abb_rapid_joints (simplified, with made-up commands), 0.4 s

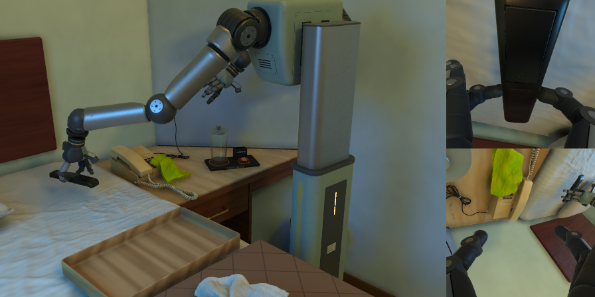R joints 46 36 -52 106 -60 -15 12, 540 16 337, 23 70 -68, -58 66 48, 92, tips 0 -56 145, 23 102 129, 0 54 147, -23 101 131. L joints 18 39 24 51 -56 -54 -44, 517 665 137, 27 11 -96, -44 90 -2, 39, tips 0 29 129, 23 -83 143, 0 -28 131, -23 -77 145. Torso joints 865. Base. Camera -1055 1197 809, 74 -59 -34, -62 -78 -1
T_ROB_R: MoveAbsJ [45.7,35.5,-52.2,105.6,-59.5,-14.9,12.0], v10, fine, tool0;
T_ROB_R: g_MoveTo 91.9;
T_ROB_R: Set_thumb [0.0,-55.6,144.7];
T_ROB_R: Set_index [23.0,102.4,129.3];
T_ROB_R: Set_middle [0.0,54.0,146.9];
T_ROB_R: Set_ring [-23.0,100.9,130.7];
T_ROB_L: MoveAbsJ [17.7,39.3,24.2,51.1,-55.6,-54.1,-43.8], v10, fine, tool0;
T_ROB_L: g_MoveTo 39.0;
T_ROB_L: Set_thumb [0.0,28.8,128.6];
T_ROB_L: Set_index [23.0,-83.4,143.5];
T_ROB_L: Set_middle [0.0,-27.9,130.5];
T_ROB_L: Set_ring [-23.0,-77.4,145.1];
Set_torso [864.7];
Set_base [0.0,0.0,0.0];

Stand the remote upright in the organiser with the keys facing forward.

T_ROB_R: MoveAbsJ [62.3,29.5,-70.0,101.9,-60.5,-4.4,33.6], v200, fine, tool0;
T_ROB_R: g_MoveTo 92.5;
T_ROB_R: Set_thumb [0.0,-55.7,144.7];
T_ROB_R: Set_index [23.0,102.3,129.4];
T_ROB_R: Set_middle [0.0,54.3,146.8];
T_ROB_R: Set_ring [-23.0,102.6,129.2];
T_ROB_L: MoveAbsJ [17.6,39.3,24.3,51.2,-55.7,-54.1,-43.7], v10, fine, tool0;
T_ROB_L: g_MoveTo 23.9;
T_ROB_L: Set_thumb [0.0,20.1,125.6];
T_ROB_L: Set_index [23.0,-88.1,140.0];
T_ROB_L: Set_middle [0.0,-13.0,124.6];
T_ROB_L: Set_ring [-23.0,-78.2,144.7];
Set_base [0.1,-0.1,0.0];
